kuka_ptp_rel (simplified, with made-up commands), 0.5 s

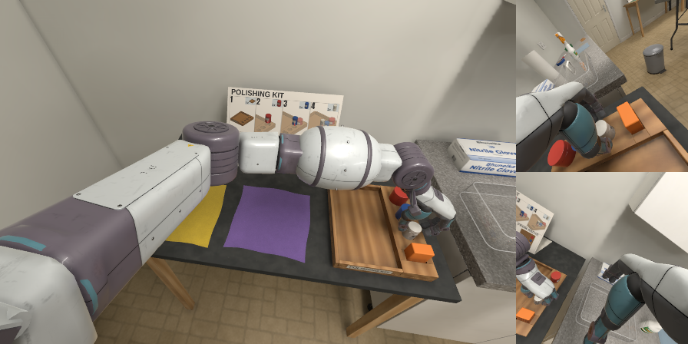R joints 31 59 17 119 62 -101 17, 552 -510 391, 0 0 -100, 100 0 0, 119, tips 21 -14 152, 30 130 154, 6 130 155. L joints 82 3 -91 82 72 -48 -3, 581 -341 82, 0 0 -100, -14 99 0, 46, tips 21 -24 153, 30 -91 154, 6 -91 155. Torso joints 545. Base. Head 14 47. Camera 137 19 684, 66 16 -73, 24 -97 0

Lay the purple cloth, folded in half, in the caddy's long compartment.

R: PTP_REL {A1 0.11, A2 0.03, A3 -0.05, A4 -0.06, A5 0.02, A6 0.01, A7 -0.01}
L: PTP_REL {A1 3.56, A2 0.45, A3 1.62, A4 2.59, A5 2.07, A6 -2.76, A7 1.87}
L: GRIP(46.6)
